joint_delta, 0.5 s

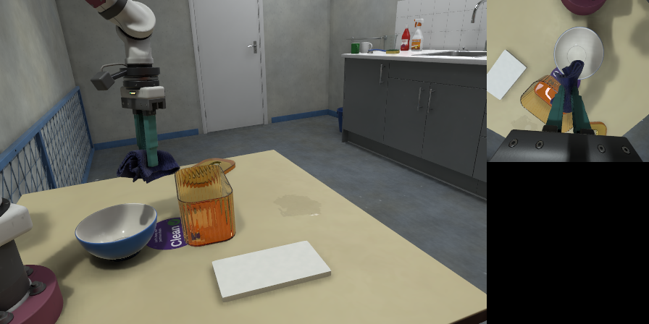R joints 15 11 120 -18 63 -21, 283 -80 925, -9 2 -100, 19 98 0, 12. Camera -179 -524 1134, 83 43 -35, 44 -90 -7

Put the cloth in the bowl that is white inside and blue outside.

R473443623526421545494
